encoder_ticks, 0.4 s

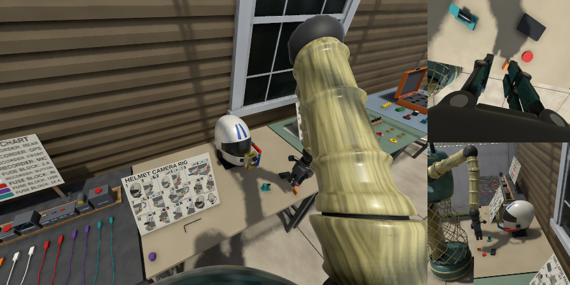R joints 121 14 -34 111 -101 24 -114, 563 -590 945, 10 -3 -99, 14 -99 4, 31. Torso joints 827. Base. Head -15 40. Camera 132 -23 1685, 74 -19 -64, -26 -97 0
3426,2210,1663,3316,898,2318,757,31,827,0,0,2048,1880,2504

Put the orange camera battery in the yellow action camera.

3334,2175,1602,3242,819,2429,1015,31,827,0,0,2048,1880,2504
